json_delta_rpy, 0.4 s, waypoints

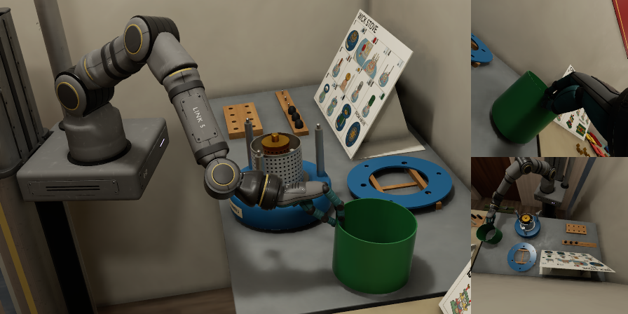R 602 -278 117, 56 0 -83, 83 0 56, 0, tips 12 36 104, 19 47 105, 4 45 106. Base. Camera 613 -1189 734, -17 87 -46, 99 14 -10

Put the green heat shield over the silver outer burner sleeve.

{"arm": {"position": {"x": -0.5, "y": 0.1, "z": 20.7}, "rotation": {"roll": 0.0, "pitch": -0.5, "yaw": 0.0}, "thumb": {"thumb_x": 2.6, "thumb_y": 17.0, "thumb_z": -7.7}, "index": {"index_x": -1.6, "index_y": -8.9, "index_z": -3.7}, "middle": {"middle_x": 0.4, "middle_y": -10.9, "middle_z": -6.0}}}
